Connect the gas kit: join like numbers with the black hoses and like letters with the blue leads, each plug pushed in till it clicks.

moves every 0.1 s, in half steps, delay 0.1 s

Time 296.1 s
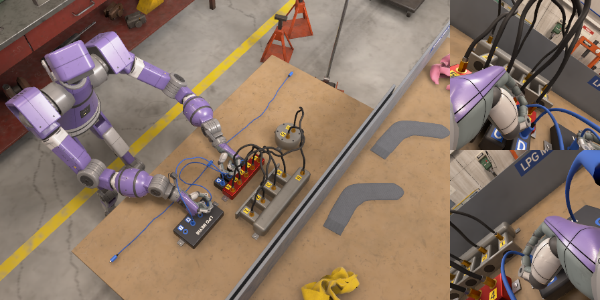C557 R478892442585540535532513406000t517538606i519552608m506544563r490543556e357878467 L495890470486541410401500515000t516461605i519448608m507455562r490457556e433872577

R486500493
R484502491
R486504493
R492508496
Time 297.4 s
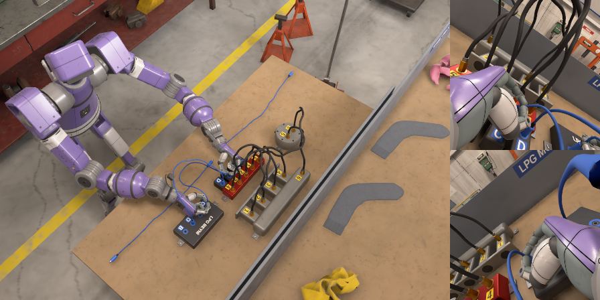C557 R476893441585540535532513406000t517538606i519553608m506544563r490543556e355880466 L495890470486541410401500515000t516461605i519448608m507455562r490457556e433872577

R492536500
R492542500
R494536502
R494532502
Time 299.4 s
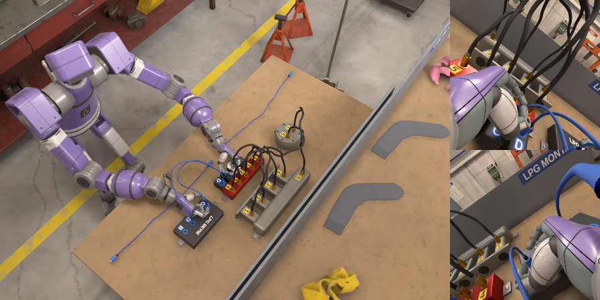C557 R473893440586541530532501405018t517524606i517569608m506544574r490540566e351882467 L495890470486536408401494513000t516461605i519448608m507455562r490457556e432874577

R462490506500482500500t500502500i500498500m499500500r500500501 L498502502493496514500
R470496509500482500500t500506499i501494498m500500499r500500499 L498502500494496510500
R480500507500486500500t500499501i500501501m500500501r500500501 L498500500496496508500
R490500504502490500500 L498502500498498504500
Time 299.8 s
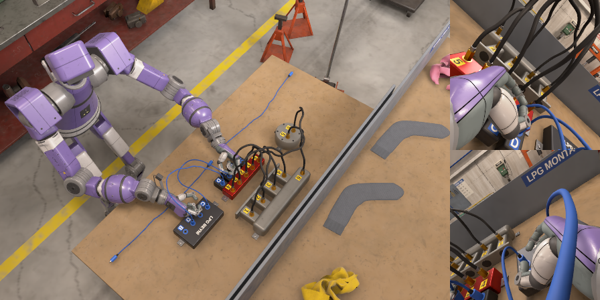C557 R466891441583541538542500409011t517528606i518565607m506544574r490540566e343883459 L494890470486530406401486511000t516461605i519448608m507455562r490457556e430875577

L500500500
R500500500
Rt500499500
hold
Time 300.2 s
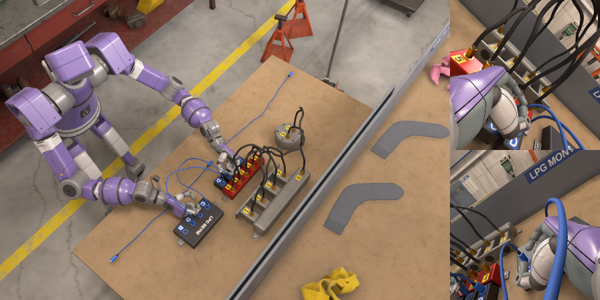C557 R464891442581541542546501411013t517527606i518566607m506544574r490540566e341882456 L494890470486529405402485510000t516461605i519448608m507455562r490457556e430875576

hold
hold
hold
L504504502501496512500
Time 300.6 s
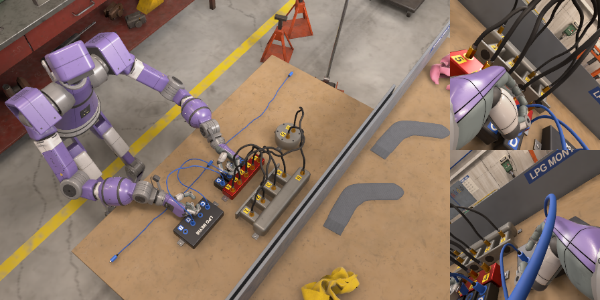C557 R464891442581541542546501411013t517527606i518567607m506544574r490540566e341882456 L494890470486529405402485510000t516461605i519448608m507455562r490457556e430875576

L508508504503492522500
L506510504503494516500
L502510502502498506500
L500508502
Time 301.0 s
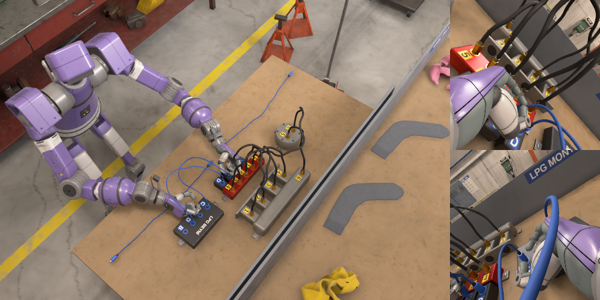C557 R464891442581541542546501411013t517527606i518567607m506544574r490540566e341882456 L495891470487529405403475506000t516461605i519448608m507455562r490457556e430876575

L500506502
L502502508
L503500516
L503500520
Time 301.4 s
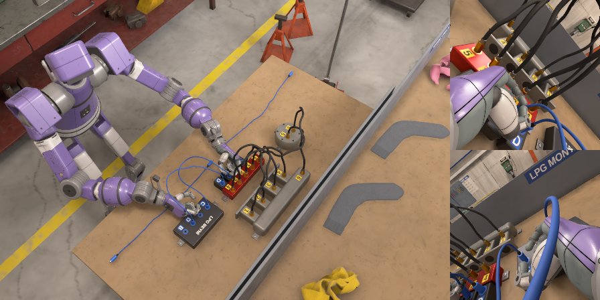C557 R464891442581541542546501411013t517527606i518567607m506544574r490540566e341882456 L495892471486529405404474506000t516461605i519448608m507455562r490457556e429876575

L503502520
L503506512
L502508504
L502508500
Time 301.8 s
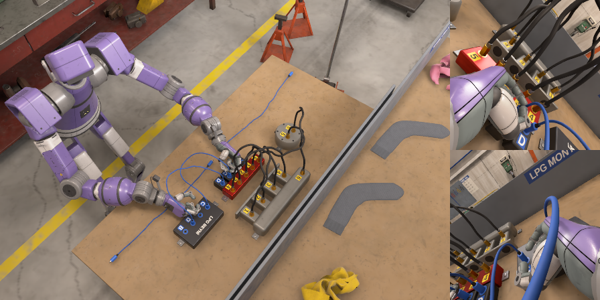C557 R464891442581541542546501411013t517527606i518567607m506544574r490540566e341882456 L495892474486529405404474506000t515461606i519448608m507455562r490457556e429876578

hold
hold
hold
hold
hold
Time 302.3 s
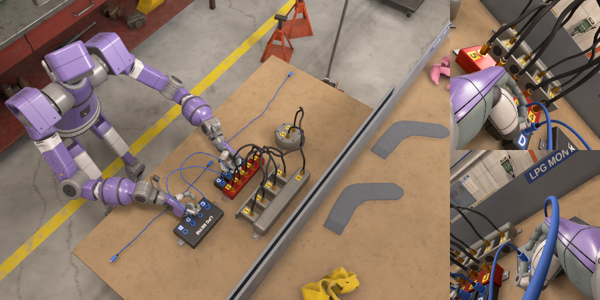C557 R464891442581541542546501411013t517527606i518567607m506544574r490540566e341882456 L495892473486529405404474506000t515461606i519448608m507455562r490457556e429876578

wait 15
L500514504
L500524506
L498532506
L498536506
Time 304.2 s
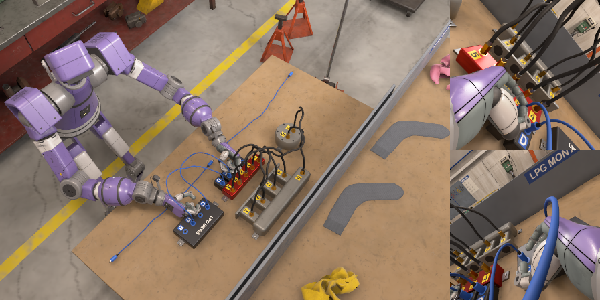C557 R464891442581541542546500411013t517527606i518567607m506544574r490540566e341882456 L495893474487528405403475506000t515461606i519448608m507455562r490457555e429876578

R502502500 L498536506
L498532506
L500518504
L502506502
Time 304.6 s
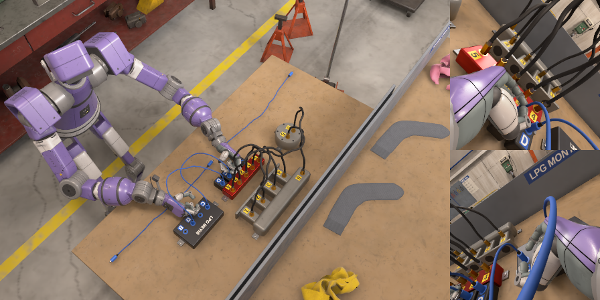C557 R464891442581541542546500411013t517527606i518567607m506544574r490540566e341882456 L495894474487528405403476506000t516462606i519448608m507455562r490458555e429876578

L502502502
hold
Lt505477485i505521483
hold
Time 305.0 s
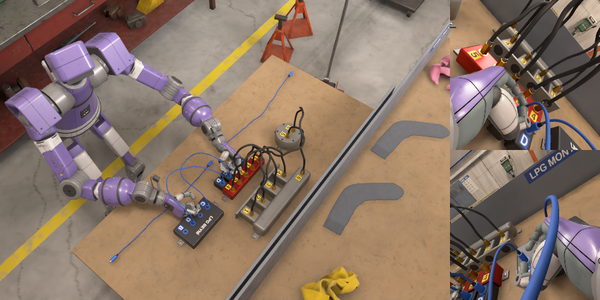C557 R464891442581541542546501411013t517527606i518567607m506544574r490540566e341882456 L495894474486529405404474506000t515461606i519448608m507455562r490457555e429876578

Rt500499500i499502500 Lt506478485
L502502502498500496500t504485491i503513489m500501503r500500503
R498500502i500501500 L502500502498500492500t503500497i500497496m500502507r500501504
R494500504 L502500502499500484500t502511501i498486499m500500508r500503508
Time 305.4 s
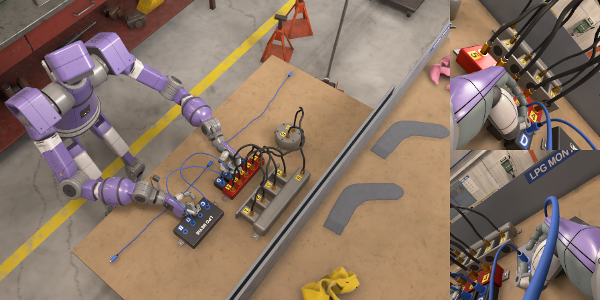C557 R464891442581541542546500411015t517526606i517568608m506544574r490540566e341882456 L495893474487529405403476506000t515461606i519447609m507455564r490458556e429876578

R492502504 L502502502499500478500t502514502i498484499m500500505r500502509
R490502506 L500500504497500476500t501515503i498486501m500500502r500501508
R484502509 L500498508497500476500t500506500i499495500m500501504r500499506
R473500513498502500500 L499494516499500482500t500501499r500499504
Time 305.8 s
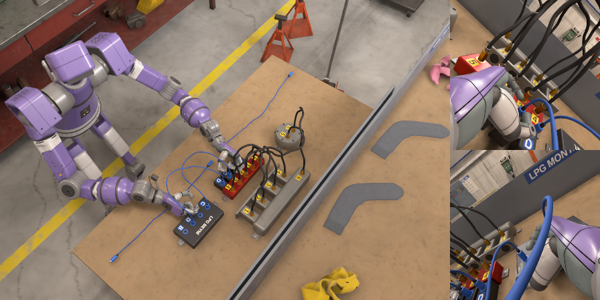C557 R462891443581541542546500411015t517526606i517568608m506544574r490540566e339883456 L496893474492530405401492506017t517475608i517431608m507456570r490460566e427878579

R461502514498502502500 L497494524503500488500t500497499i500502500r500500501
R451498514496506508500t500503499i500497499m500500499r500500499e458516506 L487490531508502492500t500494498i501505499r500500498
R441492511493510514500t500500501i500499500m500500499 L476488535516504497500t500498500i500502500r500500498
R436486503491512522500t500504499i500496499 L466488537526506497500t501494498i501505498m500500499r500500498e498490546
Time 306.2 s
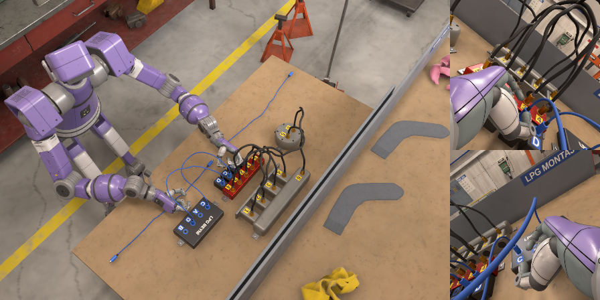C557 R453891445581545538543500410013t517527606i517567607m506544574r490540566e332886458 L494892480494535406400500507012t517472606i517434607m507457574r490460567e425878583

R432482493489512528500t500499501i500501501m500500501 L462490536532506497500t500502501i500499501m500500501r500501500e504482546
R433476481489508532500m500500501r500500501 L462492534534508497500r500501500
R431474471486504535500 L467492531534512495500r500500501
R430474461486500535500t500499500 L471492527536514496500r500499500
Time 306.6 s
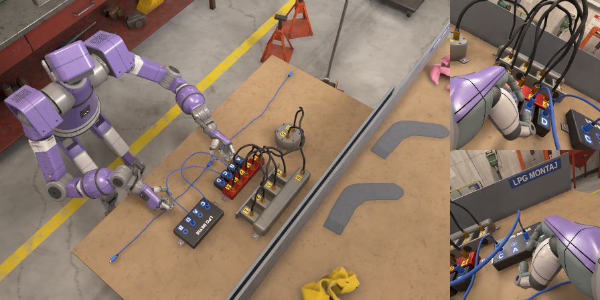C557 R438887443572563527535500406013t517527607i517567608m506543574r490540566e324887456 L486890488490556418401500512012t517472606i518434608m507457574r490460566e426875593

R430478453486496535500 L475492525536514496500
R430482443486490535500 L481492521536516494500
R433486437487484533500e463446436 L485494517534516491500
R435490433487482529500e456444442 L489494514534518491500
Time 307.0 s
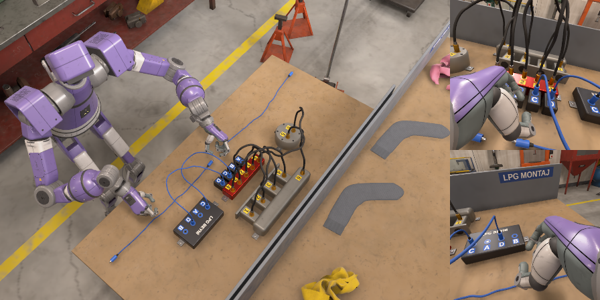C557 R422884432553582522540499408014t517527606i517567608m506543574r490540566e319879445 L481890494486576437403500522013t517473607i518433608m507457575r490459566e431868598

R435494431487480527500 L492496510532518491500
R435498427487478527500 L496496506532518489500
R437504427485478525500 L496498504532518489500
R439506425485478523500 L498498502533518487500
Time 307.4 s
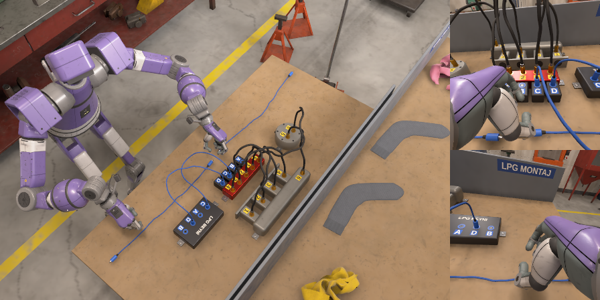C557 R407883416531593519553500415014t517527606i517567608m506544574r490540566e309867434 L479889497485590459406500535013t517473607i518433608m507457575r490459566e436862596

R443510425485476523500 L498498502531518487500
R443512425483476521500 L498498500529518485500
R445514428481476521500 L500500500529518485500
R449516432481478519500 L500500498527516485500
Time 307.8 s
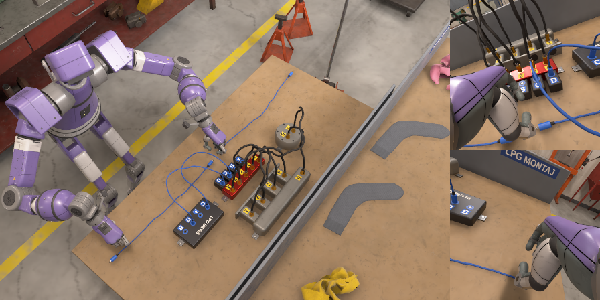C557 R394886400513599511567500426014t517527606i517567608m506544574r490540566e301858429 L479889498491598482412500547013t517473607i518433608m507457575r490459566e440858590

R457516438483480517500 L500498498525516485500
R468512455487486511500 L498500500519512489500
R481508471492490508500 L500500500510506494500
R491506488 L500500500504502498500
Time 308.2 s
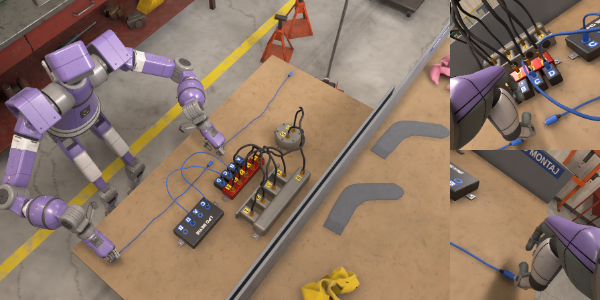C557 R385889388501600502576500436014t517527606i517567608m506544574r490540566e297854428 L479889499499600499417500556013t517473607i518433608m507457575r490459566e442857586

hold
R500500500498500500500
hold
hold
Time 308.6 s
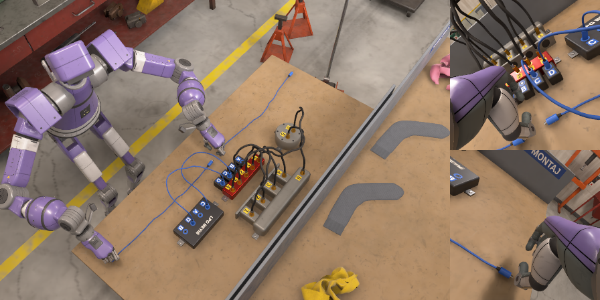C557 R384889387500600500578500437014t517527606i517567608m506544574r490540566e296853427 L479889499500600500417500556013t517473607i518433608m507457575r490459566e443856585

R504526510t500503500i500497500 L485526487t500497500i500502500
R507554520t501505498i501494498m500500499r500500499 L471554477t501495498i501505498m500500499r500500499
R507576526t500502500i500498500m499500500 L465574472t500498500i500502500r500501500
R507578524t501506498i501494497m500500499 L469578475t501495498i501506498r500500499e483532485
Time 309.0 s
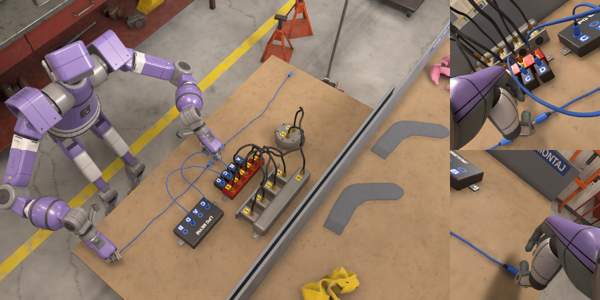C557 R385897389500600500578500437009t517530606i518564607m506543574r490540566e296856429 L475897495499600500417500556009t518470606i518436607m507457574r490459566e441859583

R505566514t501512496i502489495m500500497r500500497 L481566485t501489495i502510495m500500497r500500497
R502546504t500502501i500498501m500500501r500500501 L494546496t500500501i500502501m500500501r500500501
R500528500t500500502i500498503m500500501r500500501 L500530500t500500502i500502502r500500501
R500518500t499497503i499499504m500500502 L500518500t499502503i499501503
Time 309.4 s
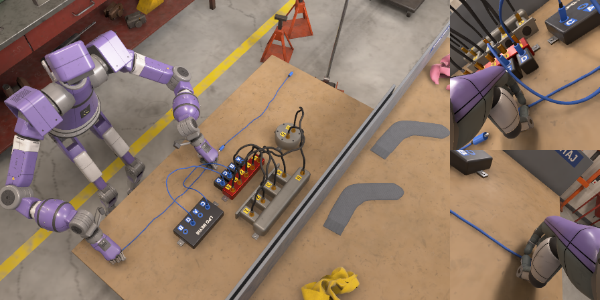C557 R386909392500600500578500437000t518537604i519558606m506543573r490540565e296861432 L472910493499600500417499556000t518465604i519442606m507457573r490460565e438865581

R500508500t500501501i500496501 L500508500t500498501i500504501
Rt500503500i501495500 Lt499496500i500505500
Rt500505500i501495500 Lt500495500i501504500
Rt500503498i501496498 Lt500496498i500503498m500500499
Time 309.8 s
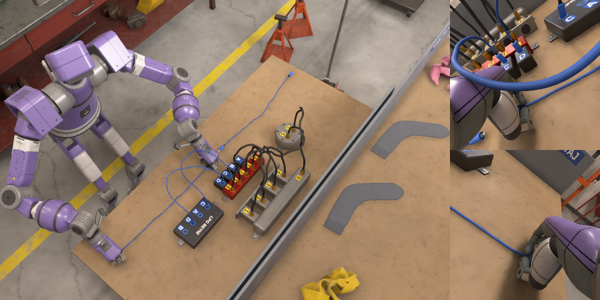C557 R386911392500600500578500437000t518536607i519555608m506543574r490540566e296862432 L472911493500600500417500556000t517464607i519445608m507457574r490460566e437866581

Rt501512493i502489493m500500498r500501498 Lt502488493i502510493m500500497r500500498
Rt503520486i504481485m500500497r500500497 Lt503480486i504518487r500500497
R500496500t503522485i504479484m500500497 L500498500t503479485i504519486m500500497
R500492500i505480486m500500497r500500497e498490494 L500492500m500500497r500500497
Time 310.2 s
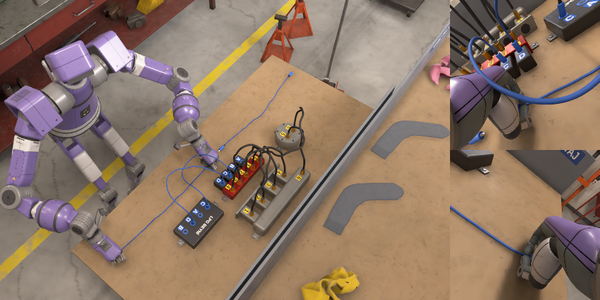C557 R386911392500600500578500437000t518538605i519553607m506543572r490540564e296862432 L472911493500600500417500556000t518461605i519446606m507457572r490460564e437866581

Rm500500497r500500497 L500492500t503480487m500500497r500500497
R500496500i504481486m500500497 Li504518488m500500497
Rm500500497r500500497 Lm500500497r500500497
hold
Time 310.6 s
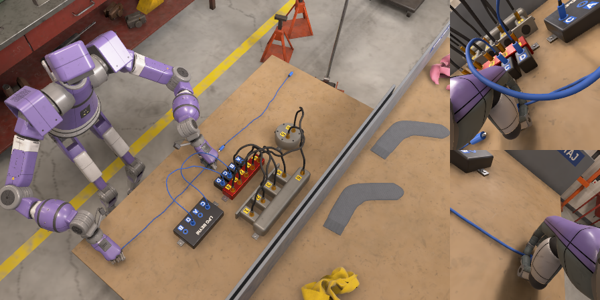C557 R386910392500600500578500437000t518538605i519553607m506543568r490540561e296861432 L472910493499600500417500556000t517461605i519446606m507457568r490460560e438866581

Rt503521486m500500497r500501497 Li504519487m500500497r500499497
hold
Rm500500497r500501498
Lm500499498r500499499
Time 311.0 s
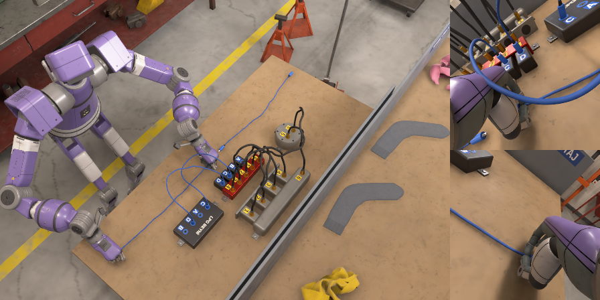C557 R386910392500600500578500437000t518538605i519553607m506543565r490541558e296861432 L472910493499600500417500556000t517461605i519446607m507457565r490459557e438866581

hold
Ri504480485m500501499r500501499
L498500502m500499499r500499499
R496498502 L496498504
R492496508 L490496510
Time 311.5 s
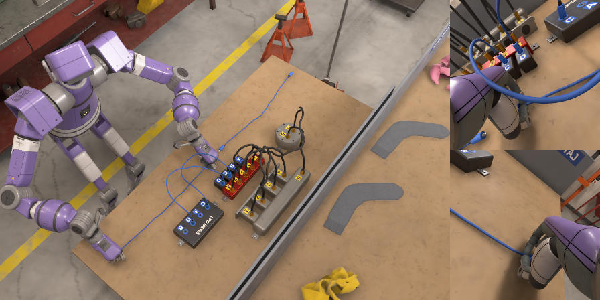C557 R386910392500600500578500437000t518538605i519553607m506544563r490542556e296861432 L472910493499600500417500556000t517461605i519446607m507455563r490457556e438866581

R481494517 L477494519
R473494525 L465494530
R465496532500502500500 L452494542500502500500
R460496538502502498500 L446496550
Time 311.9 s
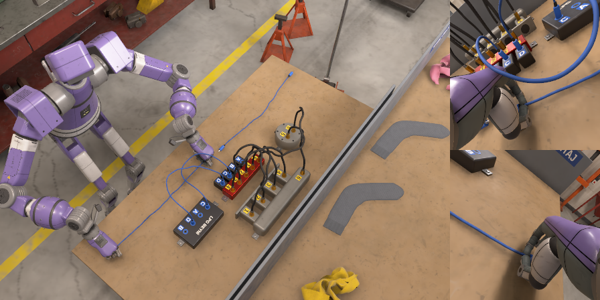C557 R381909396500600500577500437000t518538605i519553607m506544563r490543556e291859432 L466909498500600500417500556000t517461605i519446607m507455563r490457556e437865586

R462496538504502496500 L448496548498498502500
R468494535508504494500 L454496540492496506500e490484554
R481492527513508489500 L469494531486494509500
R491490522517510485500 L481490521481492513500
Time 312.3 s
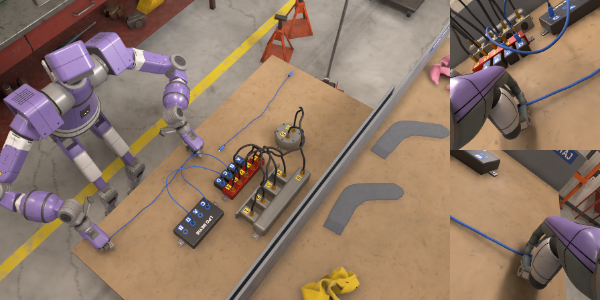C557 R374907404504600504575499434000t518538605i519553607m506544563r490543556e281854433 L455908507498600495417501555000t517461605i519446607m507455563r490457556e434864598

R497488516521510481500 L491488514475488517500
R503484512525512477500 L500484510471488517500
R509482514525514475500 L502482506471488517500
R513480519523514475500 L504478506471488517500
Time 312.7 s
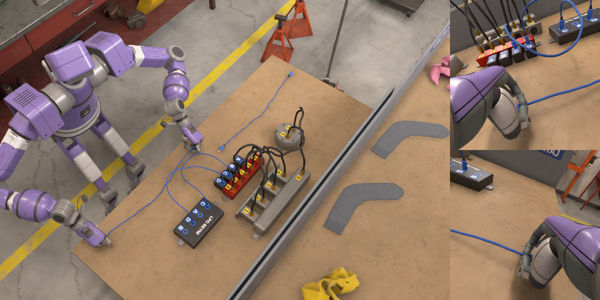C557 R374904408520596518569500428000t518538605i519553607m506544563r490543556e275849434 L453904509488596476412501548000t517461605i519446607m507455563r490457556e431860608

R521476523523514473500 L506476506469488517500
R527474525521514473500 L508474504469490515500
R531472529521514475500 L512472503469492515500
R537470532519510475500 L514470503469494513500
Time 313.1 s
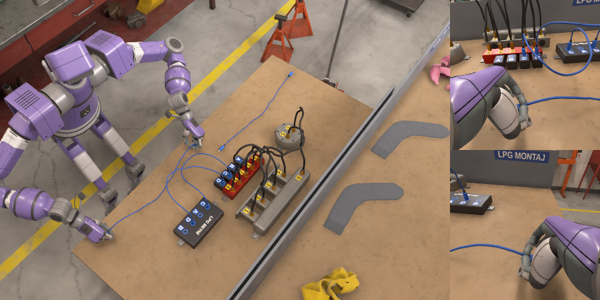C557 R380899414541586531561499421000t518538605i519553607m506544563r490543556e273849436 L454899509479586454409500541000t517461605i519446607m507455563r490457556e429854616

R547466532519508475500 L518468501471496513500
R555464532517504477500 L522466497473498513500
R561464531515502479500 L528462493475500511500
R567466531515500479500 L532464491476500509500
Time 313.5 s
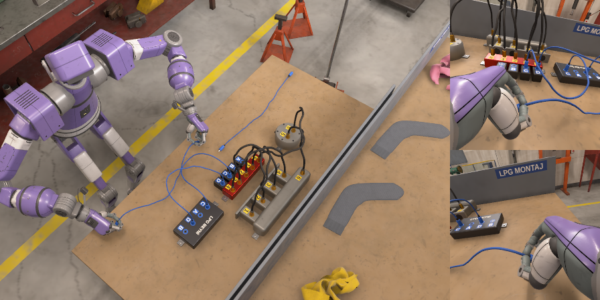C557 R391891421556573539557500418000t518538605i519553607m506544563r490543556e275857439 L458891509473572436408499538000t517461605i519446607m507455563r490457556e428849621

R573468525515498479500 L539468486478500509500
R579472515513498481500 L545474478480502509500
R588480506511498482500 L553480468482502507500
R592488500511498486500 L560486465484500507500
